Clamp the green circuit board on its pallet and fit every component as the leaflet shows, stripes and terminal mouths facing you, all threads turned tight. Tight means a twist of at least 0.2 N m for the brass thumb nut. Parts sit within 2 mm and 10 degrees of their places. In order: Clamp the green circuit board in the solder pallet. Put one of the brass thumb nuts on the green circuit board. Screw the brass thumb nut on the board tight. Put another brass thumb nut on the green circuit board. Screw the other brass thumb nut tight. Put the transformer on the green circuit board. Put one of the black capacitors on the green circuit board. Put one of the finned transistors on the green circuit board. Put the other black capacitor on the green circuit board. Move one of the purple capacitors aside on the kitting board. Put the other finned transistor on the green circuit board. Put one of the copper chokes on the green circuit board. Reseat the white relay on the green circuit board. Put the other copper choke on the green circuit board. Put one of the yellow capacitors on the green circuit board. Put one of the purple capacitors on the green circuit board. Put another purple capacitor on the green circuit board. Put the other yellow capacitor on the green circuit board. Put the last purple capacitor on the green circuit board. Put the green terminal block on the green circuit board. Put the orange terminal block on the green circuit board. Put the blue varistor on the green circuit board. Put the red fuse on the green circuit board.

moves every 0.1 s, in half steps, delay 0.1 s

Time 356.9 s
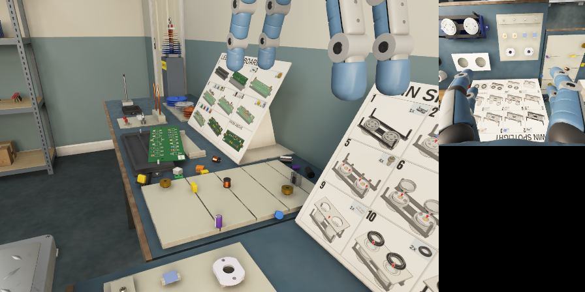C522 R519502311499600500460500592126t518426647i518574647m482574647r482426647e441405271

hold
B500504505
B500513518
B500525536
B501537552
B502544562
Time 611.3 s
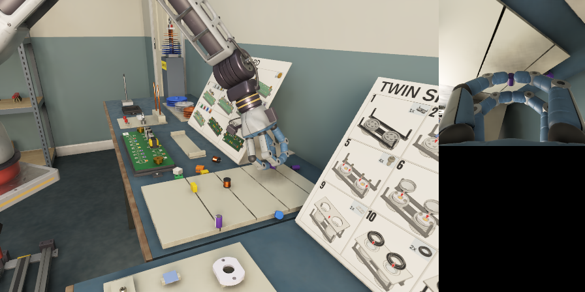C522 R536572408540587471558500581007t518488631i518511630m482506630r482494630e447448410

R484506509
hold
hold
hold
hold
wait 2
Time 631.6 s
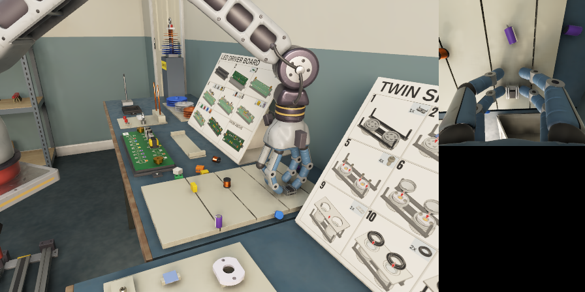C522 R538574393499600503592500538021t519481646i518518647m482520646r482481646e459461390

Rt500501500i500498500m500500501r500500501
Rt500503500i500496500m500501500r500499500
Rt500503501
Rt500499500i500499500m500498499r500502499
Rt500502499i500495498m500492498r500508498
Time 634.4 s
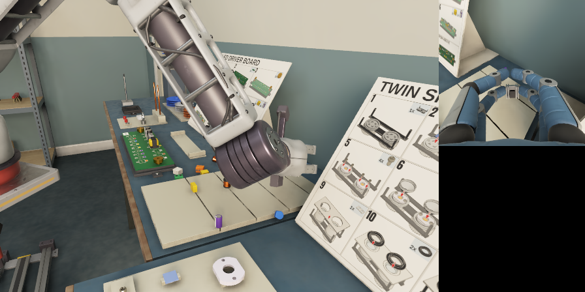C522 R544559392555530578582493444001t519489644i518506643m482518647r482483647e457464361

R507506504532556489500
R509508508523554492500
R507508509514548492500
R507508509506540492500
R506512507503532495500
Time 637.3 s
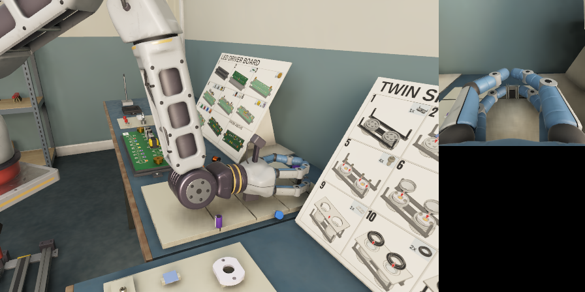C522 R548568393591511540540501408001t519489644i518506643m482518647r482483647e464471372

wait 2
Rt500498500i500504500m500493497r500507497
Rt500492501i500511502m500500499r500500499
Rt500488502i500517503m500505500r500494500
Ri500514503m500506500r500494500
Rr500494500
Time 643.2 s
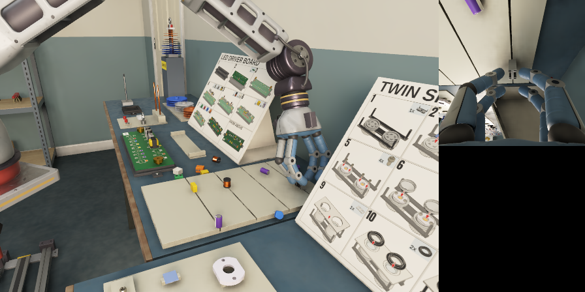C522 R550570390514592465592501539024t519480647i518520646m482520647r482480647e461464401

R500506500
hold
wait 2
Rt500504500i500497500m500496500r500504500
Rt500506500i500495500m500495500r500506500
Rm500494500
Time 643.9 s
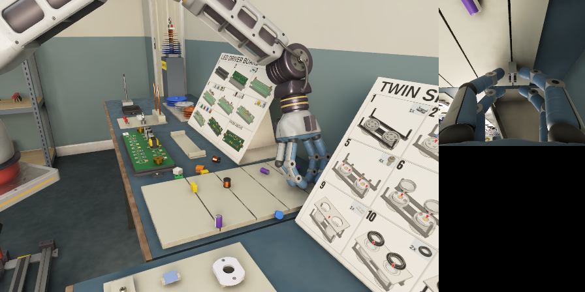C522 R550571390514592465592501539020t519482647i518519646m482518647r482482647e461464401

Rt500506500i500495500m500494500r500506500
Rt500506500i500495500m500494500r500506500
Rt500506500i500495500m500494500r500506500
Rt500500499i500500499m500494500r500506500
Ri500500499m500494500r500506500
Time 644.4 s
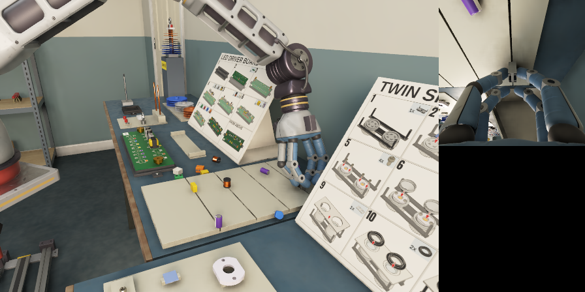C522 R550571390514593465592501539010t519489648i518515647m482510647r482490647e461464401

Rt500506498i500493498m500496498r500504498
Rt500512496i500485495m500489494r500511494
Rt500517493i500478490m500482489r500518489
Rt500517492i500476489m500481489r500519489
R498486501m500482490
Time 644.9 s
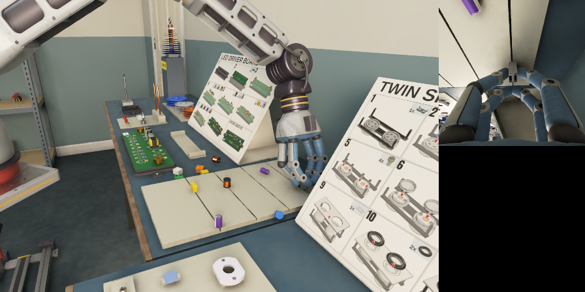C522 R550571390514593465592501539008t519490647i518514647m482506646r482495646e461464401

R495460504
R473446516
R439454534
R410470550
R394488559
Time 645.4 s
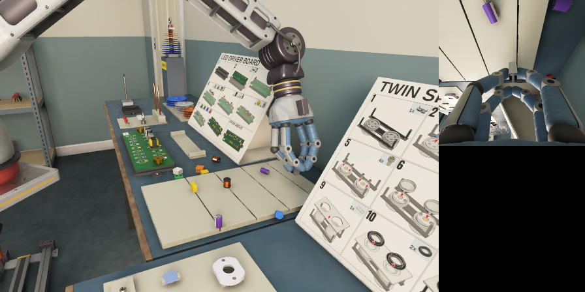C522 R541562395514592465592500539007t519491647i518514647m482505645r482495645e451451404

R386498561
R385500564
R385500564
R385502564502500501500
R385502564502498501500
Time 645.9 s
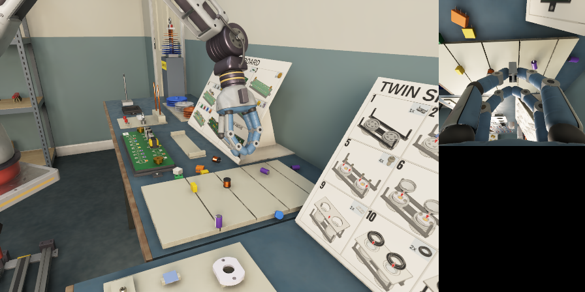C522 R511561411515592465592500539007t519491647i518514647m482505645r482495645e434437412

R385500564
R385500564
R385500564
R391502562
R396500559
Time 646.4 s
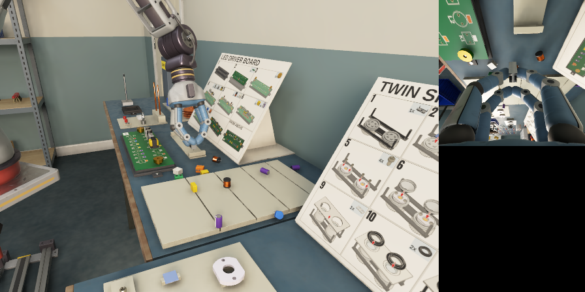C522 R483561426515593465592500540007t519491647i518514647m482505645r482495645e421430418

R408504551
R423510543502500501500
R446520530
R469528517
R488528510
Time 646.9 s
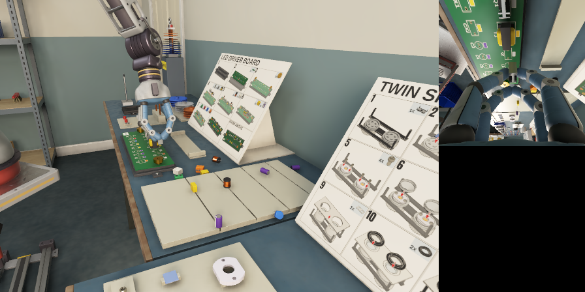C522 R460564438515593466592500540007t519491647i518514647m482505645r482495645e411428425

hold
hold
hold
R500500500
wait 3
R499502498500498500500
R499506498500496500500
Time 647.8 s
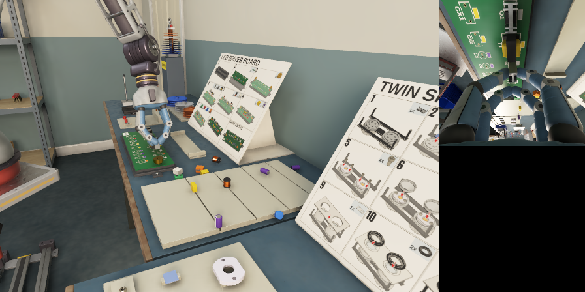C522 R459567439515593466592500540007t519491647i518514647m482505645r482495645e412428426

R499506498
R500506500
R500506500
R500506500
R500504500
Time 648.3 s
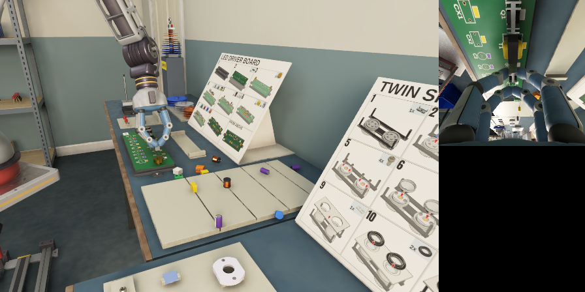C522 R459568438515593466591500542007t519491647i518514647m482505645r482495645e413429427

R500506500
R500506500
R500508500
hold
R500500500
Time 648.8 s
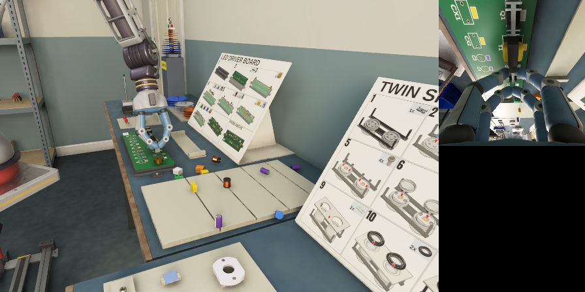C522 R459570438515593466591500542007t519491647i518514647m482505645r482495645e413430427

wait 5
Rt500512495i500481492m500486493r500515493
Rt500505498i500492497m500494497r500506497
Rt500499500i500500501m500501500r500499500
Ri500501500
hold
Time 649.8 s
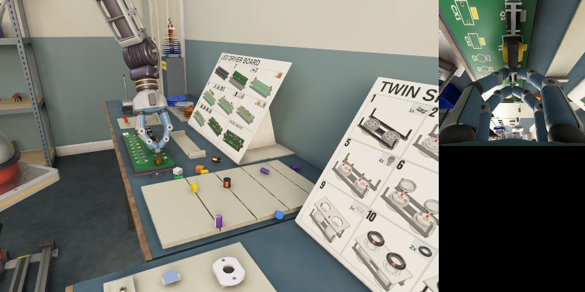C522 R459569438515593466591500542011t519489647i518516647m482507646r482493646e413430427

Rt500500499i500501499m500500499r500500499
Rt500498500i500502500m500502500r500498500
Rt500493499i500506499m500508500r500492500
Rt500490500i500509500m500512501r500488501
Rm500512501r500488501
Ri500504500
Ri500499500
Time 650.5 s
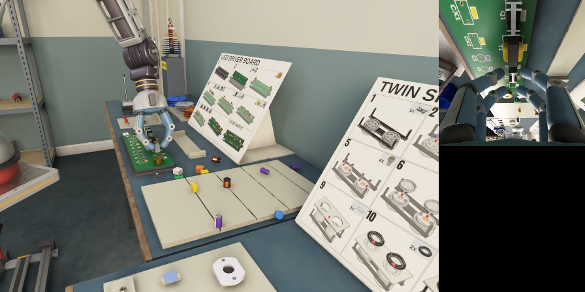C522 R459570438515593466591500542029t519479647i518524647m482519646r482481646e413430427

Rr500498500
Ri500497500m500501500
R500496500
R503478495501506498500i500499500
R507460490505514495500
R518462474509534493500
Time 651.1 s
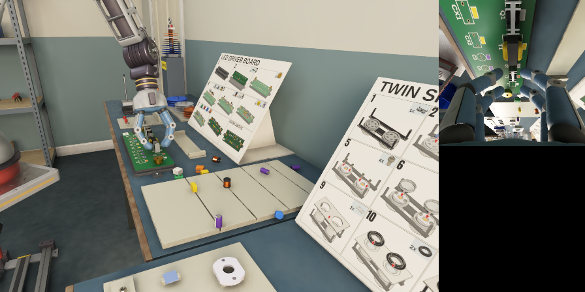C522 R459567438515593467592499539028t519478647i518522647m482522647r482478647e411427424

R529478463510556493500
R535492455510572493500
R535498455510578493500
R534500459510580493500
R531500464509578493500
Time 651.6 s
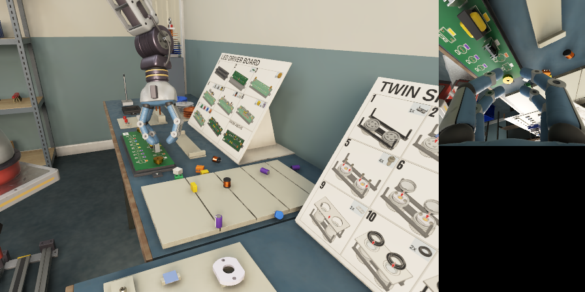C522 R466562429505595469599492489028t519478647i518522647m482522647r482478647e415427418

R530502467507578496500
R529502469507580496500
R531500470507580496500
R529500471508578498500
R532502472508578498500
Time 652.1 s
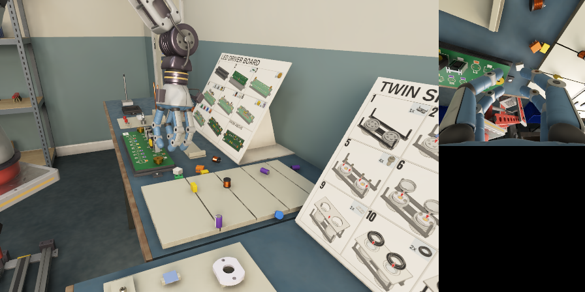C522 R474563420488597480560491420028t519478647i518522647m482522647r482478647e425430409

R532500474508580500500
R534500474507580502500
R535500471507580502500
R540500472507578504500
R541498470508578506500
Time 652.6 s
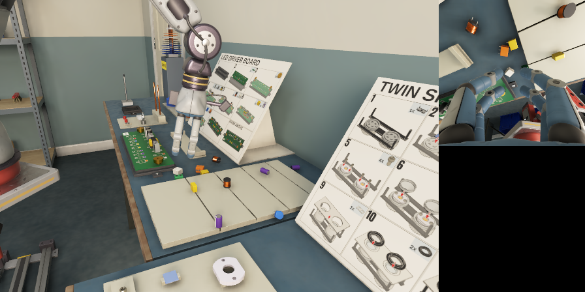C522 R482563414479598497498497400028t519478647i518522647m482522647r482478647e431433402

R545500468509578508500
R546500464509578508500
R548504464509574508500
R547502462509568508500
R546506464509558508500
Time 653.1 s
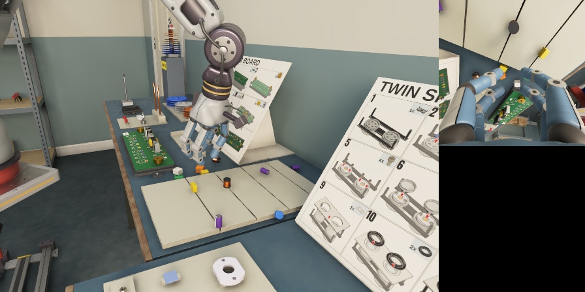C522 R496563405479595522428500430028t519478647i518522647m482522647r482478647e440439390

R542508465509548508500
R535508469505534505500
R528506473503524503500
R517504485
R507502494500504500500
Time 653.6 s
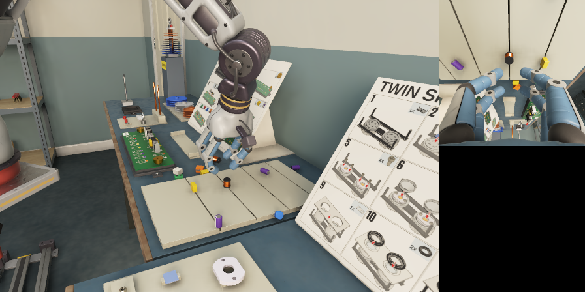C522 R505564398484593533409498459028t519478647i518522647m482522647r482478647e445444383

hold
hold
hold
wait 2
R502512499
R502524499502500499500
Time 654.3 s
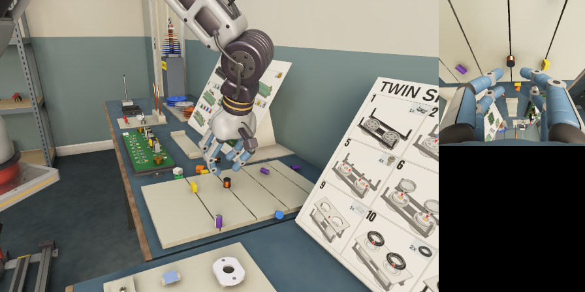C522 R506565398484593533408499460028t519478647i518522647m482522647r482478647e445444383

R502528501
R500522500
R500518500
R500514500
R501510502
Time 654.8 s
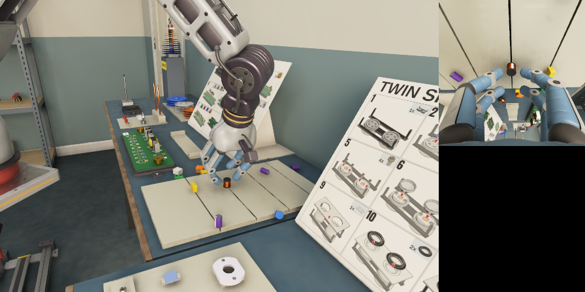C522 R506571398484593534408499460028t519478647i518522647m482522647r482478647e448447382

hold
R500502500
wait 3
Rt500504500i500496500m500496500r500503500
Rt500507500i500493500m500493500r500507500
Rt500505500i500490500m500490500r500510500
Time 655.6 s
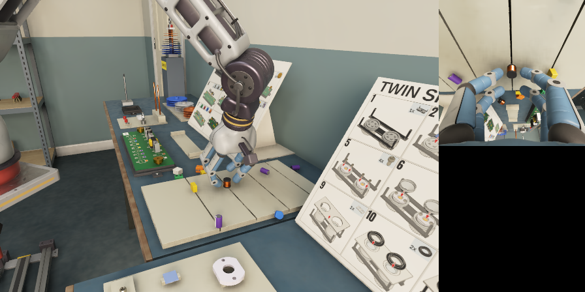C522 R506572398484593534408499460024t519480647i518520647m482520647r482479647e448447382

Rt500505500i500495500m500495500r500505500
Rt500505500i500495500m500495500r500505500
Rt500505498i500493497m500494497r500506497
Rt500510496i500484493m500486494r500514494
Rt500514493i500478489m500482491r500518491
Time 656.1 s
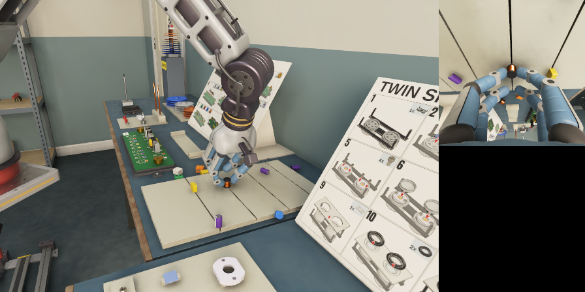C522 R506572398484593534408499460013t519486647i518515647m482511646r482488646e448447382

R500486500
R500464500t500515493i500478490m500486493r500514493
R494438508
R482422524r500513494
R464426548
